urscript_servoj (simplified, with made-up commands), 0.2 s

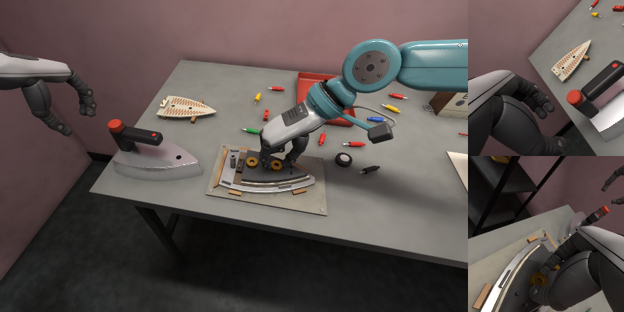R joints 121 49 -110 113 118 -47 -39, 474 -122 849, 0 0 -100, 2 100 0, 7, tips 15 31 124, 16 63 126, 7 44 63. L joints 101 63 -68 118 76 -76 34, 546 244 938, 0 0 -100, -94 35 0, 38, tips 15 -20 125, 24 -73 126, 7 -74 126. Torso joints 158. Base. Camera 213 -8 1203, 63 -7 -77, -10 -99 0
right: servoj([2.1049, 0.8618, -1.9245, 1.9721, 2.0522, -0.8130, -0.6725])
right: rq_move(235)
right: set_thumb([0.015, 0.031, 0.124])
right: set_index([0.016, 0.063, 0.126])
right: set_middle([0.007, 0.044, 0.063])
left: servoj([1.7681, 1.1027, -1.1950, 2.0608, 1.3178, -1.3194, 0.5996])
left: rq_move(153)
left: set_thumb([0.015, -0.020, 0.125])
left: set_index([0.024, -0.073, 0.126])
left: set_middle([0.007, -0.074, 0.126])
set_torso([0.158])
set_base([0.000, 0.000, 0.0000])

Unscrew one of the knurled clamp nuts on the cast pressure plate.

right: servoj([1.9738, 0.7462, -1.7737, 1.7540, 2.2367, -1.1469, -1.1993])
right: rq_move(255)
right: set_thumb([0.018, 0.045, 0.120])
right: set_index([0.018, 0.047, 0.121])
right: set_middle([0.007, 0.045, 0.063])
left: servoj([1.7673, 1.1017, -1.1959, 2.0599, 1.3171, -1.3189, 0.5998])
left: set_middle([0.008, -0.074, 0.126])
